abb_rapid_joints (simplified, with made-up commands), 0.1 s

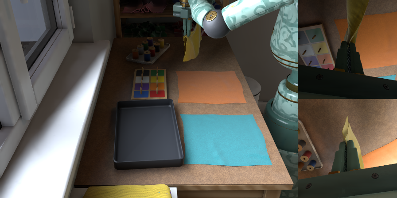R joints 101 24 -117 92 -107 77 -46, 482 -120 188, 1 1 -100, -100 0 -1, 2. L joints 58 15 -56 88 106 -139 20, 478 77 190, -1 1 -100, -100 0 1, 3. Torso joints 395. Base. Camera 74 1331 715, 36 -76 -54, -91 -41 -3
T_ROB_R: MoveAbsJ [100.7,24.2,-116.9,91.9,-106.8,76.9,-46.0], v10, fine, tool0;
T_ROB_R: g_MoveTo 2.3;
T_ROB_L: MoveAbsJ [58.2,14.7,-55.8,88.1,106.1,-139.3,20.1], v10, fine, tool0;
T_ROB_L: g_MoveTo 2.5;
Set_torso [395.0];
Set_base [0.0,0.0,0.0];

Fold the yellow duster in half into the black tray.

T_ROB_R: MoveAbsJ [100.7,23.9,-116.9,91.9,-106.9,77.1,-45.8], v400, fine, tool0;
T_ROB_R: g_MoveTo 2.5;
T_ROB_L: MoveAbsJ [58.1,15.0,-55.7,88.4,106.1,-139.3,20.0], v400, fine, tool0;
T_ROB_L: g_MoveTo 4.6;
Set_base [0.3,37.8,3.9];
